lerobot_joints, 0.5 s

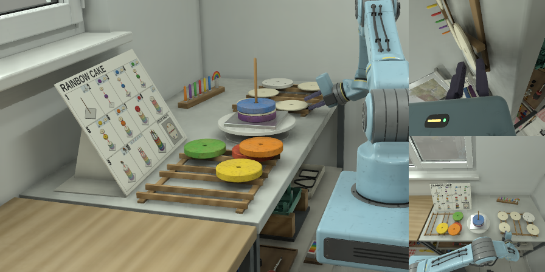R joints 78 58 -2 89 -71 -71 -32, 346 -577 29, 90 -9 -43, -43 6 -90, 20. Torso joints 447. Base. Camera -21 1301 570, 35 -88 -31, -94 -35 -5
{"j1.pos": 77.7, "j2.pos": 57.7, "j3.pos": -1.5, "j4.pos": 89.4, "j5.pos": -70.5, "j6.pos": -71.2, "j7.pos": -32.5, "grip.pos": 28, "t1.pos": 447.3, "forward.pos": 0.0, "left.pos": 0.0, "turn_left.pos": 0.0}

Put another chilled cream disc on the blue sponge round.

{"j1.pos": 74.9, "j2.pos": 58.6, "j3.pos": -1.1, "j4.pos": 86.8, "j5.pos": -69.9, "j6.pos": -68.7, "j7.pos": -31.4, "grip.pos": 28, "t1.pos": 447.3, "forward.pos": 0.0, "left.pos": 0.2, "turn_left.pos": 0.0}
